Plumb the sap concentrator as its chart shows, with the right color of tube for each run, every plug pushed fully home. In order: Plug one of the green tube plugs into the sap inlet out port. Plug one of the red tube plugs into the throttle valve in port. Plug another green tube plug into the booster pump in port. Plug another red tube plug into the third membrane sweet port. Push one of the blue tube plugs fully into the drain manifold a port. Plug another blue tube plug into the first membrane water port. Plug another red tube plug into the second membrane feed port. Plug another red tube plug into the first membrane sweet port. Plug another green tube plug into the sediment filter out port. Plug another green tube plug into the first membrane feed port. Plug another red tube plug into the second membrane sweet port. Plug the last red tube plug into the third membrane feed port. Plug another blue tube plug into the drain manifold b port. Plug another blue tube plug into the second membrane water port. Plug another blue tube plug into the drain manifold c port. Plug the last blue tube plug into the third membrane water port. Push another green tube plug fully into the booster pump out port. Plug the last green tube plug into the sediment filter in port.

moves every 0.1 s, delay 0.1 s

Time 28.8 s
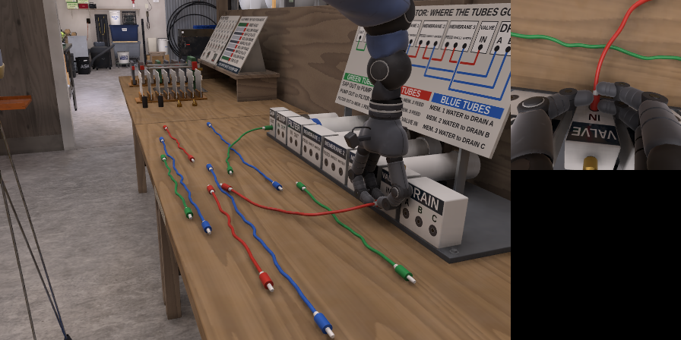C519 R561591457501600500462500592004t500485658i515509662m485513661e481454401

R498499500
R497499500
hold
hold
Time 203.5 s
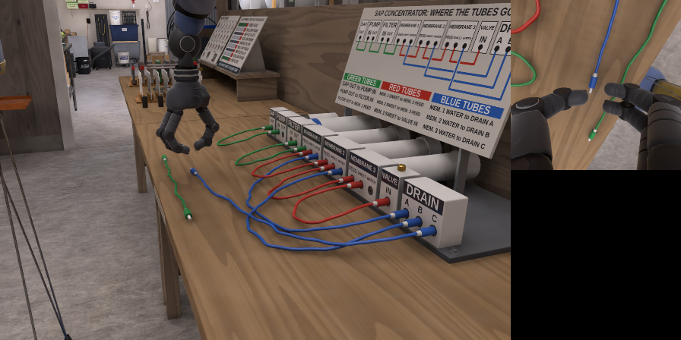C519 R458583529500600499421500438022t500477658i515522660m485522660e494456437

R497499500501499500500
hold
hold
hold
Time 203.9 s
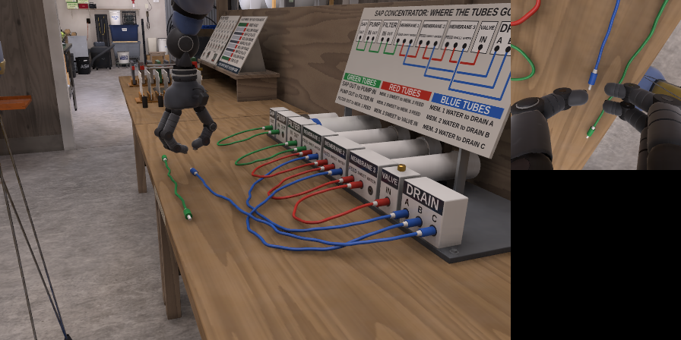C519 R458583529500600500422500437022t500477658i515522660m485522660e494457437

hold
R499499502
hold
hold
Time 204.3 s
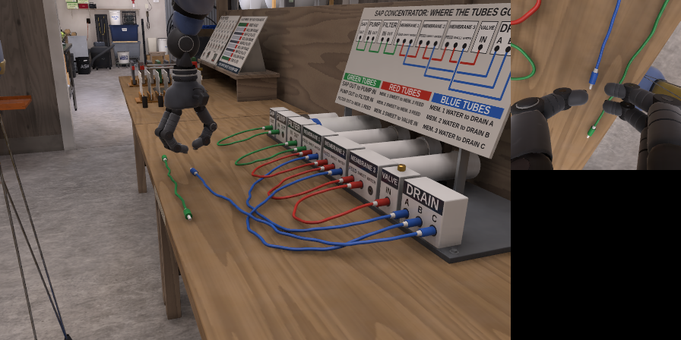C519 R458583530500600500422500437022t500477658i515522660m485522660e494457437

R502508496500501500500
R505518493501501501500
R507527491
R508530491501501500500
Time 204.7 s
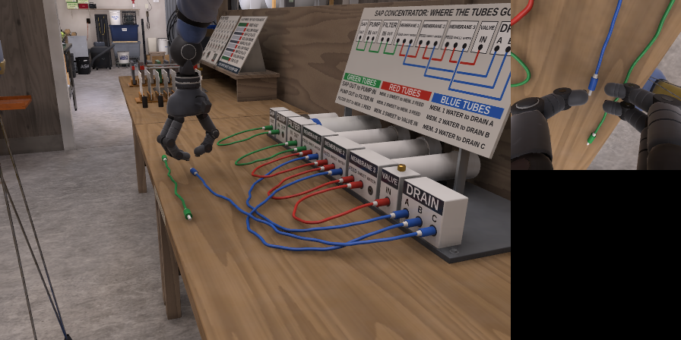C519 R460591527499600501422499438022t500477658i515522660m485522660e493461434

R504524495e497513492
R500514499e499506497
R499505501
hold
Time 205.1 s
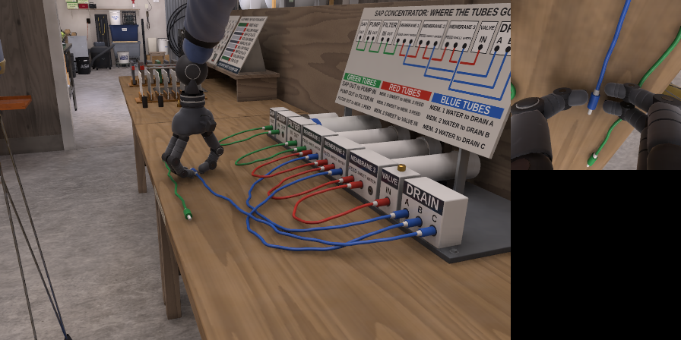C519 R462599526499600501421500439022t500477658i515522660m485522660e493465433

R498498500
hold
Rt500504500i500496500m500496500
Rt500505500m500495500
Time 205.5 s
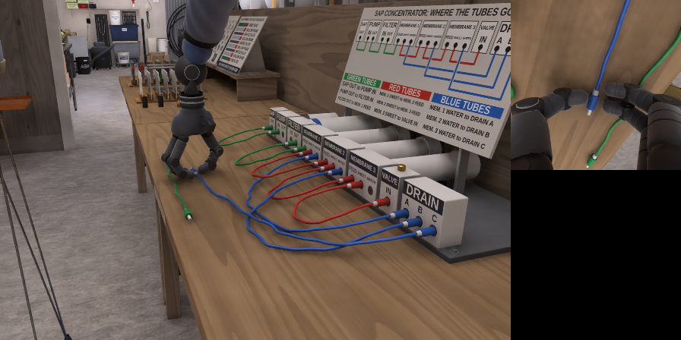C519 R462599526499600501421500439021t500478658i515521660m485521660e492465433

Ri500495500m500495500
Rt500503500i500495500m500495500
Rt500503500i500496500m500495500
Rt500503500i500495500m500495500
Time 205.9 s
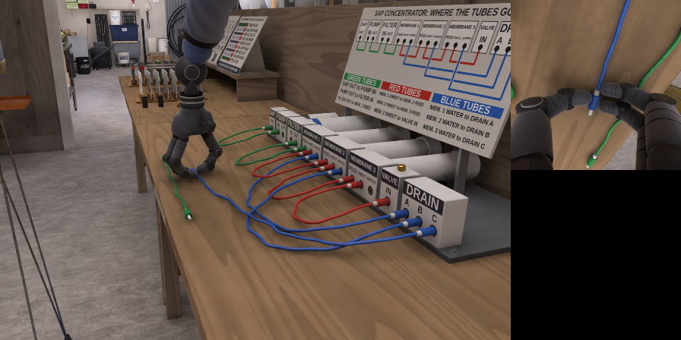C519 R462599526499600501421500439010t500483659i515515660m485515660e492465433

Rt500503500i500495500m500495500
Rt500498500i500495500m500501500
Ri500495500m500501500
Ri500494499
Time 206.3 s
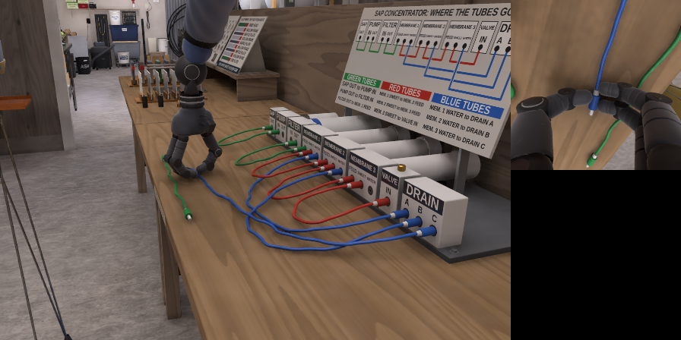C519 R462599526499600501421500439008t500482659i515511661m485514660e492465433

Ri500494500
Ri500494500
Rt500502499i500499499m500499499
Rt500509496i500495496m500494497
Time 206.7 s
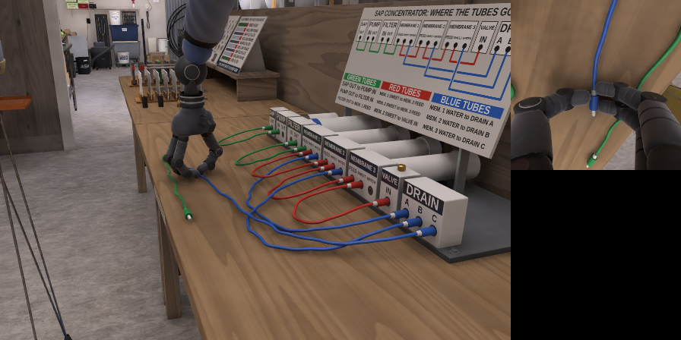C519 R462599526499600501421500439008t500481659i515507661m485514660e492465433

Rt500515493i500490493m500489495
Rt500517490i500487491m500487493
R498498500t500515491i500487492
R498490500t500516491i500486492m500487493
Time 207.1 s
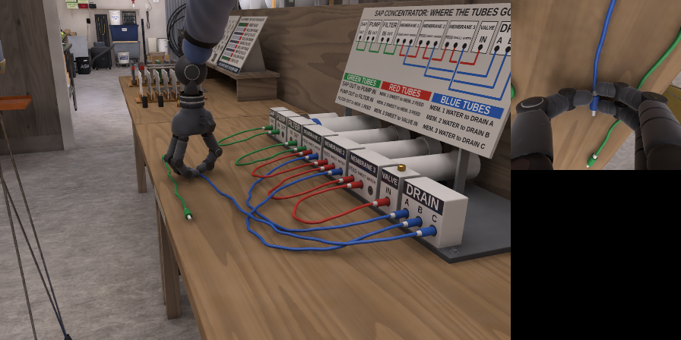C519 R462599526499600501421500439004t500484658i515508660m485513660e492465433

R499482500t500516490m500486493
R499479501t500517490i500486491
R499482501i500485491
R499489500
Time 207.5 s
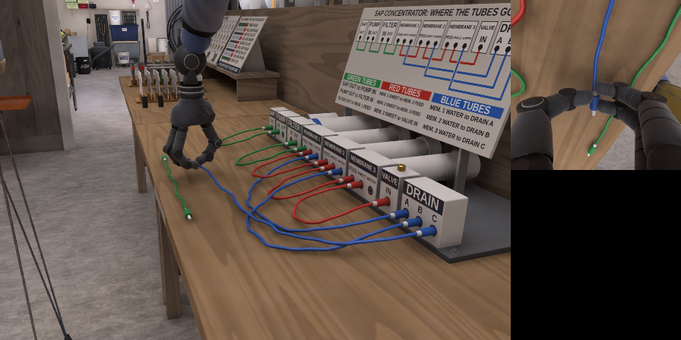C519 R462591526499600502421500439004t500484659i515508661m485513660e492461431

hold
hold
hold
R505492496500503500500
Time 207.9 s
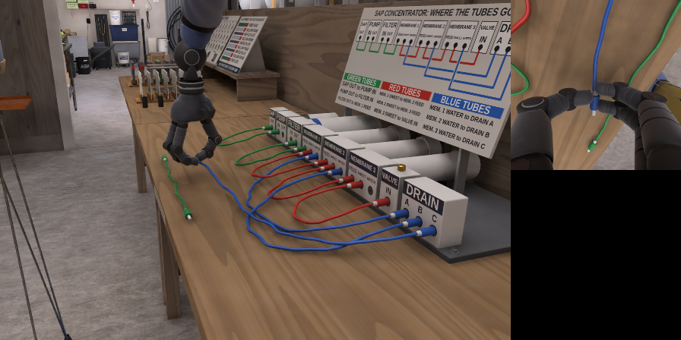C519 R462590526499600501421500439004t500484659i515507661m485513660e492461431

R514485489500507500500
R525480481499512500500e491487472
R533478475499518499500
R538483473499522499500
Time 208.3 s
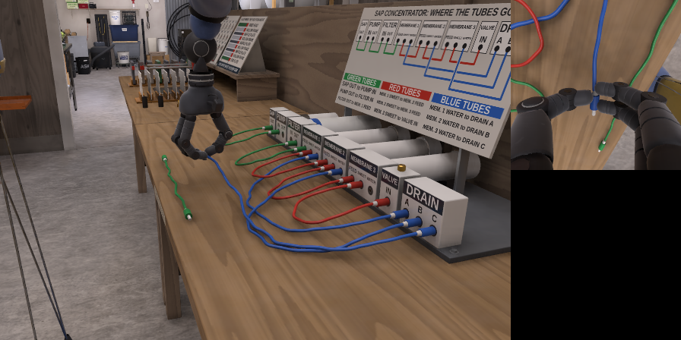C519 R473583518500600501411500454004t500484659i515507661m485513660e489455419

R539491471499525500500
R540496472499526500500e487497469
R539498472499527500500e487498472
R539498472499527499500e488498475
